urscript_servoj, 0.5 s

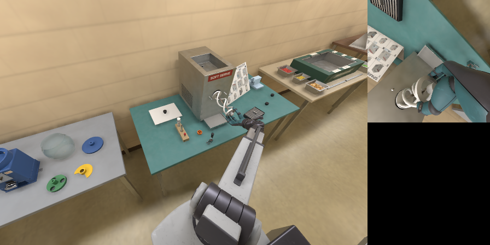R joints 61 73 99 70 -58 85, 538 -492 241, 98 3 20, 20 0 -98, 68, tips 14 9 123, 21 90 122, 4 92 123, -12 88 120, -28 85 105. Torso joints 704. Base. Head -26 48. Camera 24 135 962, 60 -29 -75, -43 -90 0
servoj([1.0603, 1.2679, 0.099, 1.2222, -1.0138, 1.4752])
rq_move(70)
set_thumb([0.014, 0.009, 0.123])
set_index([0.021, 0.090, 0.122])
set_middle([0.004, 0.092, 0.123])
set_ring([-0.012, 0.088, 0.120])
set_little([-0.028, 0.085, 0.105])
set_torso([0.704])
set_base([0.000, 0.000, 0.0000])
set_head([-0.4500, 0.8456])

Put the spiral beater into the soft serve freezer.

servoj([1.0505, 1.2796, 0.101, 1.2036, -1.0069, 1.4958])
rq_move(110)
set_thumb([0.017, 0.057, 0.106])
set_index([0.019, 0.059, 0.121])
set_middle([0.004, 0.077, 0.122])
set_ring([-0.011, 0.080, 0.120])
set_base([0.000, 0.000, -0.0001])
